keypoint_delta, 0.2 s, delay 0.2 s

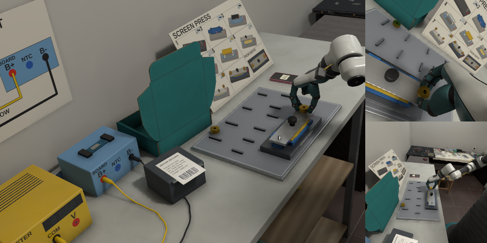R 283 701 1136, -1 100 0, -74 0 68, 21, tips 17 30 124, 24 66 125, 6 65 125, -10 43 56, -22 42 51. Base. Camera 771, -6 53 85, 99 12 0

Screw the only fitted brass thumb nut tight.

R499501500469499503533499500t497514496i499493499m500495498r500500500l500500500 B500500500
